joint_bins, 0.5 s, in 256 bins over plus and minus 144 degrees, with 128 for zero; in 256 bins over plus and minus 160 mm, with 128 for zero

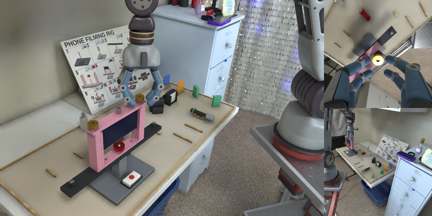R joints 13 20 101 7 59 169, 791 -88 1071, 1 10 -99, -100 8 0, 33, tips 18 -24 147, 18 25 147, -18 22 146, -18 -22 146. Torso joints 420. Base. Camera 940 519 1429, -28 -80 -52, -96 28 7

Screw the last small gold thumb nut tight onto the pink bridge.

128 129 127 125 132 88 63 128 128 128 128 127 128 128 128 128 128 127 128 128 128 128 128
